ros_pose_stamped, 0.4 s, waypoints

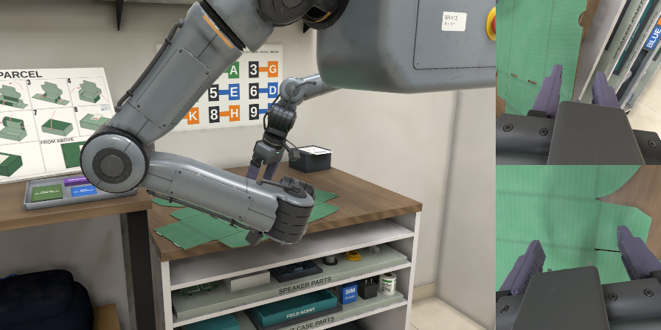R 574 -47 52, 30 19 -93, 44 -90 -4, 94. L 267 79 29, 69 -34 -64, -71 -13 -70, 40. Base. Camera -471 575 414, 84 -47 -25, -49 -87 -1
right_pose: {position: {x: 0.5737, y: -0.0473, z: 0.0524}, orientation: {x: -0.958, y: -0.221, z: -0.171, w: 0.062}}
right_gripper: {position: 0.0940}
left_pose: {position: {x: 0.2672, y: 0.0785, z: 0.0293}, orientation: {x: -0.636, y: 0.645, z: -0.401, w: 0.140}}
left_gripper: {position: 0.0405}
base: {forward: 0.0000, left: 0.0000, turn_left: 0.000}

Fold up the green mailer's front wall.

right_pose: {position: {x: 0.5235, y: -0.0285, z: 0.0478}, orientation: {x: -0.965, y: -0.227, z: -0.129, w: 0.029}}
left_pose: {position: {x: 0.2672, y: 0.0783, z: 0.0298}, orientation: {x: -0.636, y: 0.645, z: -0.401, w: 0.140}}
base: {forward: 0.0000, left: 0.0003, turn_left: 0.000}
